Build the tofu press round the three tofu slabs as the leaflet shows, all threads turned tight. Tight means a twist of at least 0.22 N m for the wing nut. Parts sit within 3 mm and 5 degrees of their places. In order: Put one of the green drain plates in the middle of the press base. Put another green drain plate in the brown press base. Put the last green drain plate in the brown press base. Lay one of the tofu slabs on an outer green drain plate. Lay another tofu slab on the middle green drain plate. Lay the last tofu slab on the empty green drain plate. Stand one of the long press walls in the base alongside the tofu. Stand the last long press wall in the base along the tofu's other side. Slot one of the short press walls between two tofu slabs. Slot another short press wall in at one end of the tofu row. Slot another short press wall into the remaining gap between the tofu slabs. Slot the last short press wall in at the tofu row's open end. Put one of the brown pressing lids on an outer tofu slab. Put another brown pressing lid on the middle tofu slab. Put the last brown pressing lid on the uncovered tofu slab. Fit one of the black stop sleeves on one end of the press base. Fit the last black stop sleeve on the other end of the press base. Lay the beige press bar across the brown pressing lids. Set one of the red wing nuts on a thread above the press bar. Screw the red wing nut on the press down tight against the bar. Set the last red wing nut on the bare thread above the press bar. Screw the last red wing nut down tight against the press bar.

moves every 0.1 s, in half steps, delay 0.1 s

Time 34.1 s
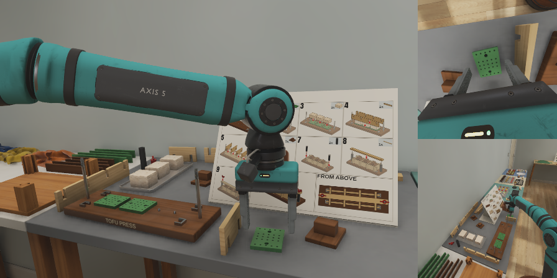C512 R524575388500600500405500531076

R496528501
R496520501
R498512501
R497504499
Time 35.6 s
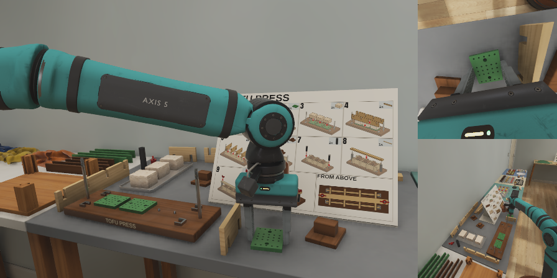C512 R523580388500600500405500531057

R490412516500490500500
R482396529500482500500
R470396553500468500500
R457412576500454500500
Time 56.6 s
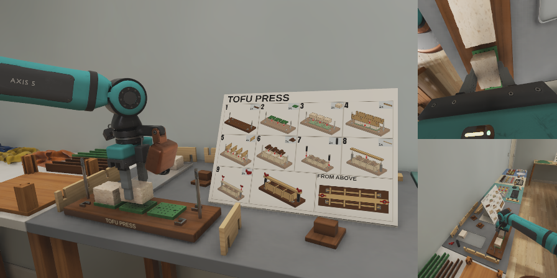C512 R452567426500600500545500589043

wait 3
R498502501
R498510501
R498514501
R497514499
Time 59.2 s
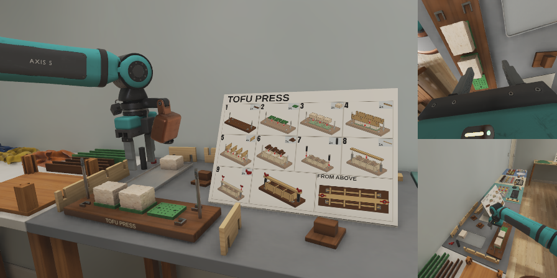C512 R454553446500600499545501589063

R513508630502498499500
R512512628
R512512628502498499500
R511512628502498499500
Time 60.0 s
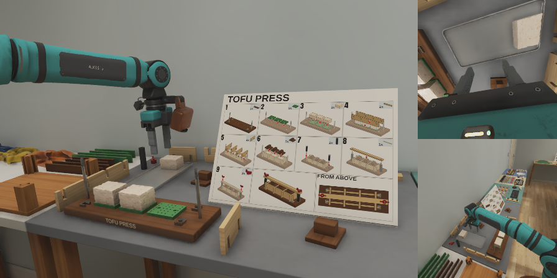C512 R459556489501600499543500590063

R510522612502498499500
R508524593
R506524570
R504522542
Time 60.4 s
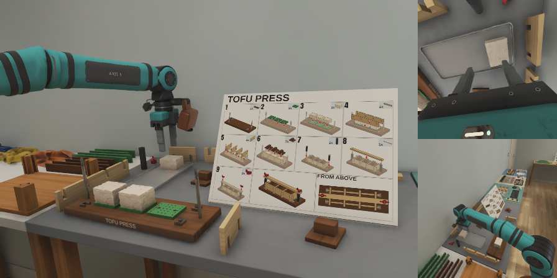C512 R461561510500600499541501591063

R502518519
R500512504
hold
hold
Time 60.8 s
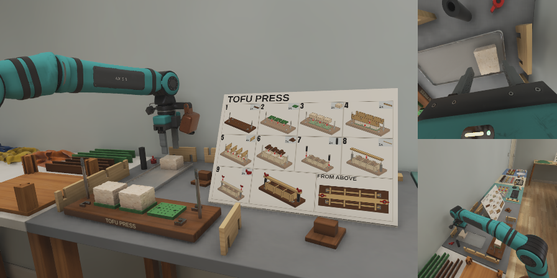C512 R462564516500600500541500591063

hold
hold
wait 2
R498520501
R498544501
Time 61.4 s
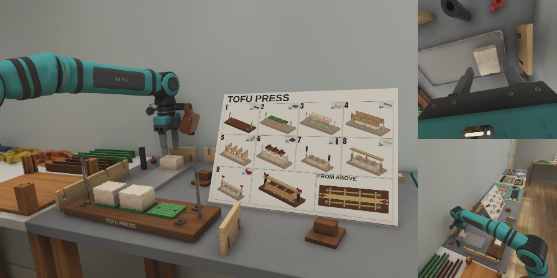C512 R462565516500600500541500591063

R498558501
R499552498
R499538498
R499524498
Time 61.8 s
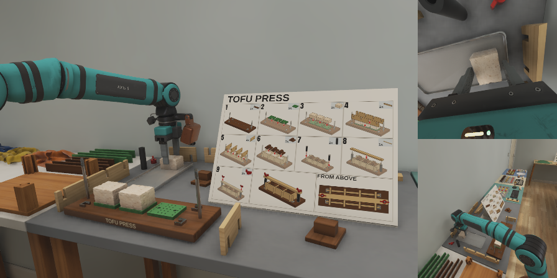C512 R462574516500600500541500591063

R499514498
hold
hold
hold
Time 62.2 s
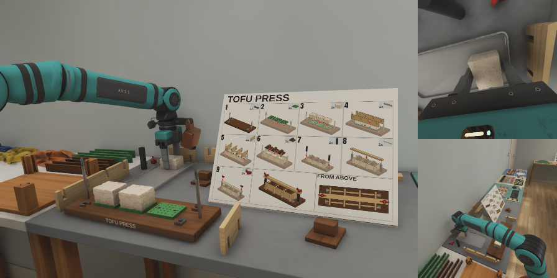C512 R462577516500600500541500591063

hold
hold
R499496498
R499494498
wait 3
R497498499500500500497
R497498499500500500496
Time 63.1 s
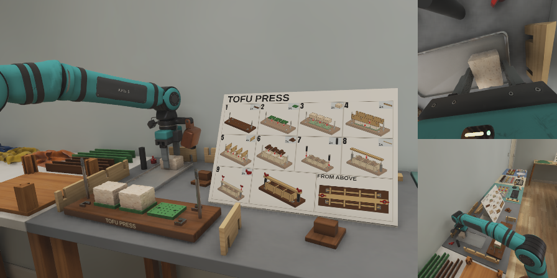C512 R462577516500600500541500591062

hold
R499498498500500500497
hold
R499498498500500500497
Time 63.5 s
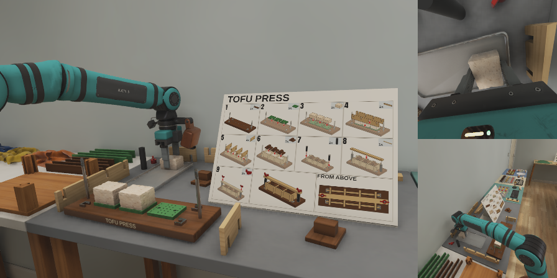C512 R462577516500600500541500591056

hold
R499496498500500500497
hold
hold
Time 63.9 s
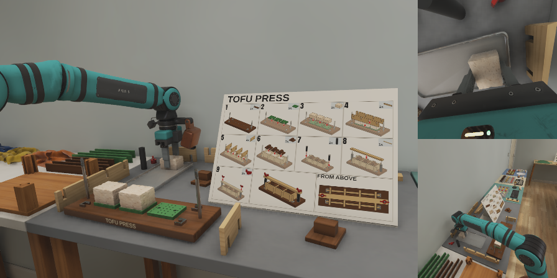C512 R462577516500600500541500591051

R499498498500500500497
hold
hold
R500498500500500500497
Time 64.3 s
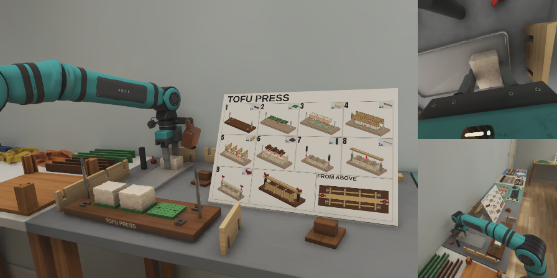C512 R462577516500600500541500591048

hold
hold
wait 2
R500480485500488500500
R502464471500476500500
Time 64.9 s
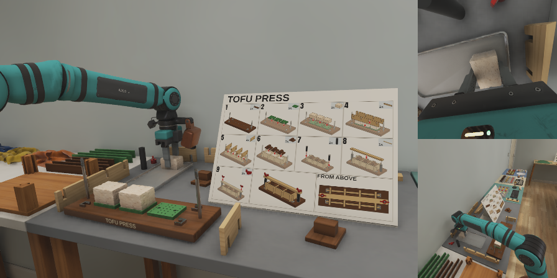C512 R462577516500600500541500591046

R503452446502454499500
R505454428502438499497
R506462415500426500496
R505468409500422500509
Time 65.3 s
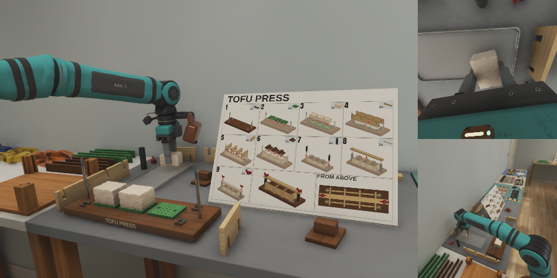C512 R463571508500600500519500598045

R508472407500420500497
R507474406500418500500
R507474406500418498500
R506476408500418500500
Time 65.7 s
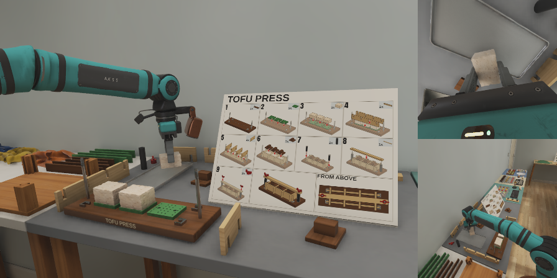C512 R464565490500600500464500593043

R507476408500418500500
R506476410500418500500
R506476407498420499500
R505474407499420499500
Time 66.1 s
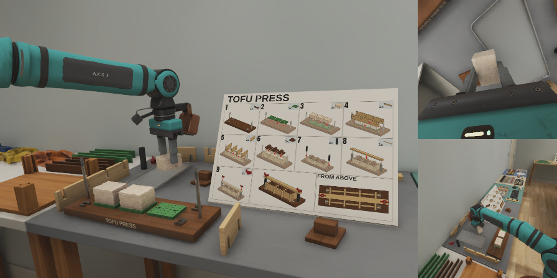C512 R466562476500600501428499569042

R505476406500418500500
R506476409500418500500
R506476409500418500500
R506476407500420500500
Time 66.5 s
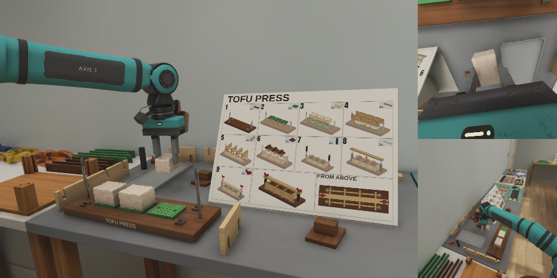C512 R467558460500600501404500526042

R507476408500418500500
R506476408498418500500
R506478408498418500500
R506480409498420500500
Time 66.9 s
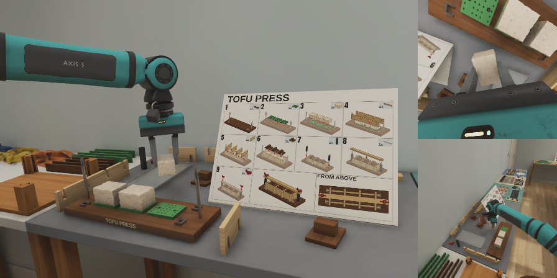C512 R468555444500600501403500477042

R505488408500420500500
R505498410500420500500
R504520413500424500500
R504542423499430499500
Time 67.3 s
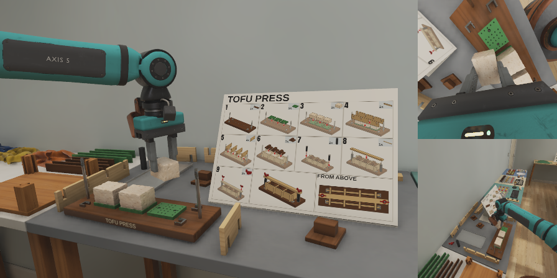C512 R470553426499600501430500429042

R502556445499450498500
R501558467499470498500
R498548485500486500500
R499532494
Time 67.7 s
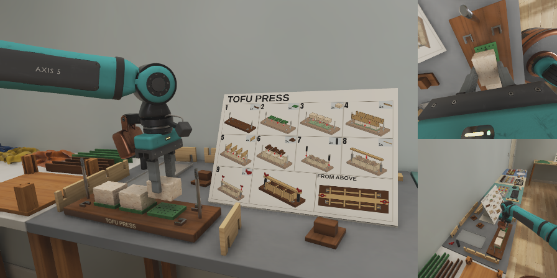C512 R470562417500600500452500412042

R496514497
R497504499
R497500499
hold
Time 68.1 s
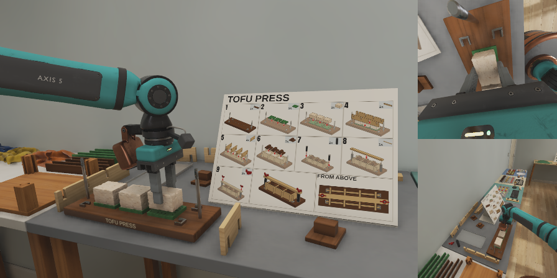C512 R470567416500600500454500411042

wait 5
R496496502
hold
hold
hold
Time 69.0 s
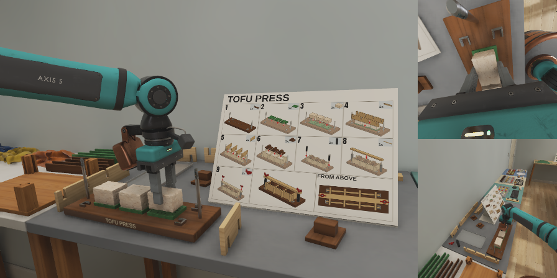C512 R470567416500600500454500411042

R497482499
R497470499499500498500
R497472499
R497486499
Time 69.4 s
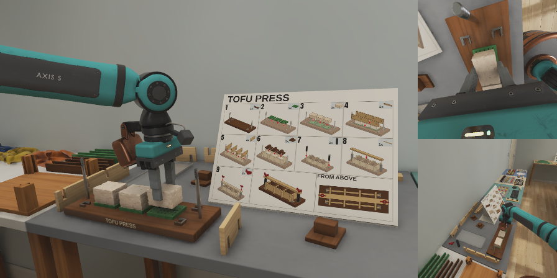C512 R470564416500600500454500411042

R499500498
R499506498
hold
R498502501
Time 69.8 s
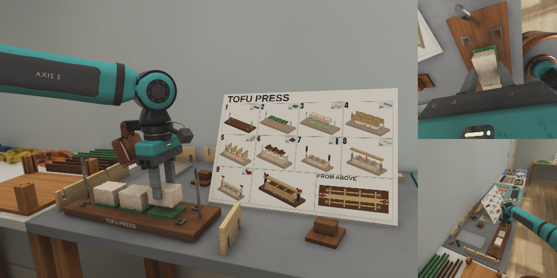C512 R470564416500600500454500411042

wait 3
R497496499
hold
hold
R497504499
R496510500499500498500
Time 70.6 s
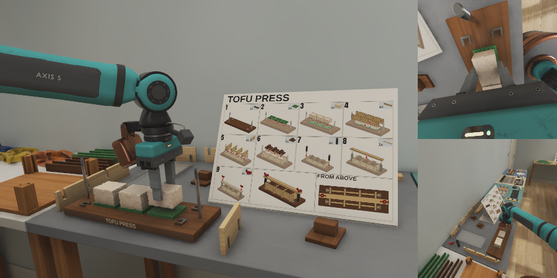C512 R471565416500600500454500411042

R496514500
R497514499
R497508499
R498504501
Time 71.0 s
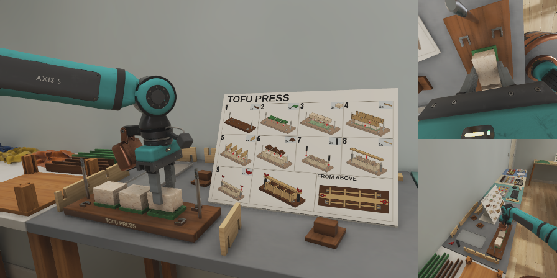C512 R470567416501600499454500411042

R498500501
hold
hold
hold
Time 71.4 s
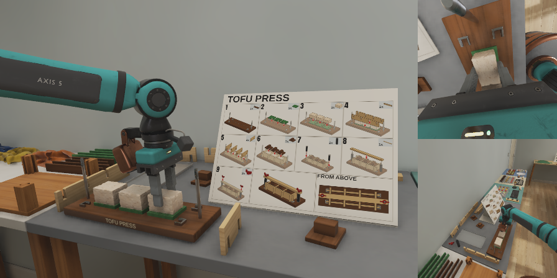C512 R470568416501600499454500411042

R497496499500500500528
hold
hold
hold
hold
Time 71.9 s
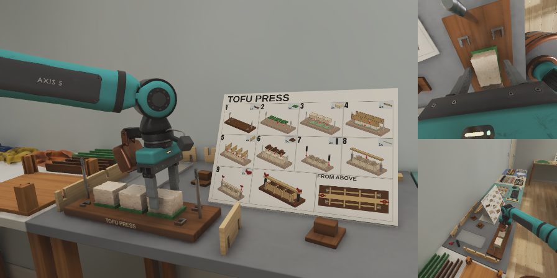C512 R470568416501600499454500411070

hold
R496474502
R490450507500504500500
R468434525500520500500
R443436550500538500500
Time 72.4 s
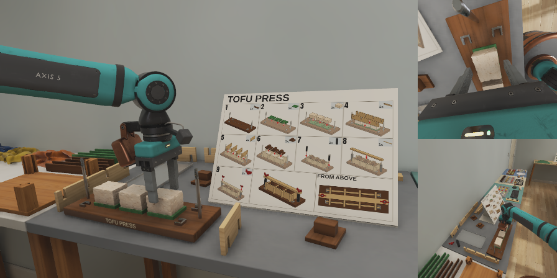C512 R469562418501600499451500413070

R421452572500554500500
R411468582500562500500
R404484585501566502500
R403492587501568501500
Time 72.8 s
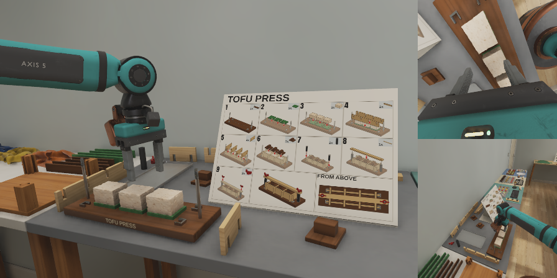C512 R457555429501600499427500431070

R402496587503568500500
R403498589503568499500
R402502588502568501500
R403502588502568501500
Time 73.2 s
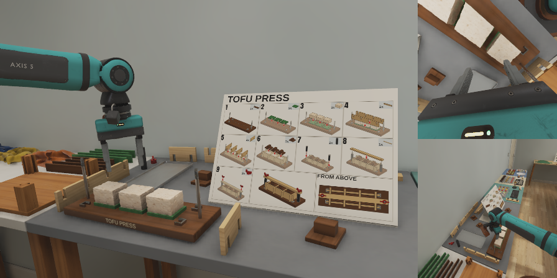C512 R440555445501600499406500467070

R403504588502568501500
R403504588502566500500
R407508585502564500500
R414512578502560500500
